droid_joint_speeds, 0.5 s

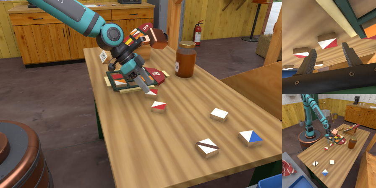R joints -12 8 117 -33 21 46, 792 113 44, 61 -7 -79, 11 99 0, 61. Camera 815 -597 404, -6 87 -49, 100 7 0

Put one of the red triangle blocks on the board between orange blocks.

[0.00, 0.04, -0.01, -0.04, -0.03, 0.04, 0.45]
